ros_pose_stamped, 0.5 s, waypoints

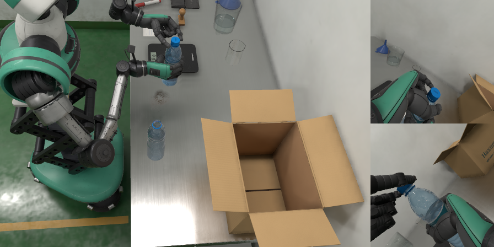R 490 17 170, 71 70 -6, 70 -71 4, 16, tips 14 28 121, 18 62 122, 4 56 120, -12 62 120, -29 76 108. L 463 -6 274, 55 -73 -41, -80 -60 1, 27, tips 15 -17 125, 15 -76 126, 6 -43 74, -10 -40 66, -22 -39 59. Camera 341 -859 1126, 13 51 -85, 99 -9 10
right_pose: {position: {x: 0.4903, y: 0.0168, z: 0.1695}, orientation: {x: -0.671, y: -0.287, z: -0.638, w: 0.246}}
right_gripper: {position: 0.0155}
right_thumb: {thumb_x: 0.0140, thumb_y: 0.0284, thumb_z: 0.1209}
right_index: {index_x: 0.0185, index_y: 0.0618, index_z: 0.1215}
right_middle: {middle_x: 0.0042, middle_y: 0.0560, middle_z: 0.1198}
right_ring: {ring_x: -0.0118, ring_y: 0.0624, ring_z: 0.1200}
right_little: {little_x: -0.0286, little_y: 0.0757, little_z: 0.1079}
left_pose: {position: {x: 0.4631, y: -0.0057, z: 0.2745}, orientation: {x: 0.752, y: -0.371, z: 0.485, w: 0.246}}
left_gripper: {position: 0.0274}
left_thumb: {thumb_x: 0.0154, thumb_y: -0.0173, thumb_z: 0.1247}
left_index: {index_x: 0.0151, index_y: -0.0759, index_z: 0.1256}
left_middle: {middle_x: 0.0063, middle_y: -0.0434, middle_z: 0.0739}
left_ring: {ring_x: -0.0099, ring_y: -0.0405, ring_z: 0.0657}
left_little: {little_x: -0.0216, little_y: -0.0392, little_z: 0.0595}

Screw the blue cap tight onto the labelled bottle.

right_pose: {position: {x: 0.4928, y: 0.0141, z: 0.1717}, orientation: {x: -0.688, y: -0.242, z: -0.653, w: 0.202}}
right_gripper: {position: 0.0003}
right_thumb: {thumb_x: 0.0183, thumb_y: 0.0723, thumb_z: 0.0990}
right_index: {index_x: 0.0198, index_y: 0.0419, index_z: 0.1151}
right_middle: {middle_x: 0.0042, middle_y: 0.0567, middle_z: 0.1196}
right_ring: {ring_x: -0.0125, ring_y: 0.0631, ring_z: 0.1205}
right_little: {little_x: -0.0278, little_y: 0.0692, little_z: 0.1081}
left_pose: {position: {x: 0.4703, y: -0.0126, z: 0.2749}, orientation: {x: 0.795, y: -0.269, z: 0.515, w: 0.175}}
left_gripper: {position: 0.0000}
left_thumb: {thumb_x: 0.0172, thumb_y: -0.0412, thumb_z: 0.1199}
left_index: {index_x: 0.0179, index_y: -0.0508, index_z: 0.1202}
left_middle: {middle_x: 0.0063, middle_y: -0.0434, middle_z: 0.0729}
left_ring: {ring_x: -0.0099, ring_y: -0.0406, ring_z: 0.0653}
left_little: {little_x: -0.0206, little_y: -0.0392, little_z: 0.0585}
